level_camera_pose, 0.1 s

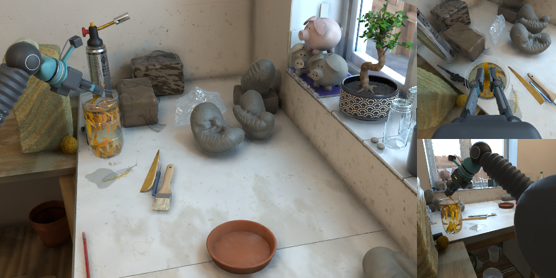R -319 495 1188, 51 60 62, 77 0 -63, 9. Camera 740, -1 48 87, 100 3 0
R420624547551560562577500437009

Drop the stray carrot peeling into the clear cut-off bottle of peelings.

R420625547551560562577500437034
